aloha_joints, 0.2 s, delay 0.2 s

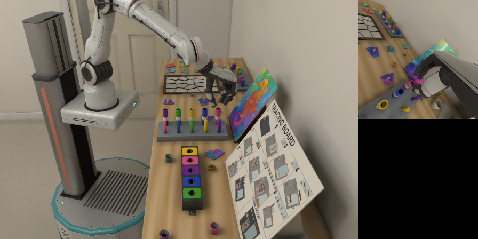R joints 19 17 98 27 65 -106, 647 -50 138, 3 3 -100, 69 73 4, 29, tips 21 42 177, 34 91 178, 9 92 178, -14 57 94, -31 56 84. Torso joints 435. Base. Camera 833 -1225 766, -25 82 -52, 96 28 -2
[0.327, 0.302, 1.706, 0.469, 1.138, -1.854, 0.21, 0.021, 0.042, 0.177, 0.034, 0.091, 0.178, 0.009, 0.092, 0.178, -0.014, 0.057, 0.094, -0.031, 0.056, 0.084, 0.435, 0.000, 0.000, 0.000]

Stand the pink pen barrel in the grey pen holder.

[0.332, 0.326, 1.761, 0.528, 1.076, -1.906, 0.21, 0.021, 0.041, 0.176, 0.034, 0.091, 0.178, 0.009, 0.092, 0.178, -0.014, 0.057, 0.094, -0.030, 0.056, 0.084, 0.435, 0.000, 0.000, 0.000]
